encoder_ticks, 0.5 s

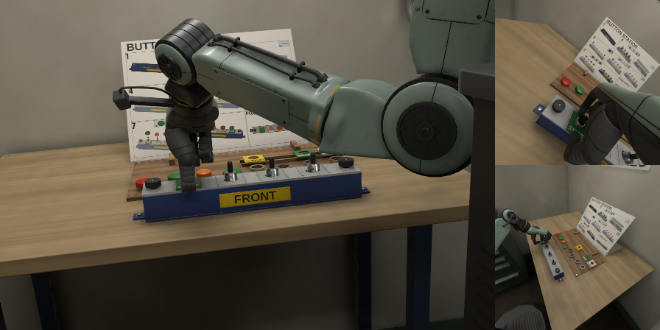R joints -44 1 108 -27 -82 44, 489 279 41, 0 0 -100, 100 -5 0, 25, tips 22 26 129, 22 86 131, 8 54 76, -13 52 67. Torso joints 746. Base. Camera -371 326 331, 94 -16 -29, -19 -98 -7
1544,2063,3273,1740,1112,2554,25,22,26,129,22,86,131,8,54,76,-13,52,67,746,0,0,2048

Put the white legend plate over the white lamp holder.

1543,2064,3277,1740,1107,2552,32,21,21,131,21,92,133,8,53,83,-13,50,73,746,0,0,2048
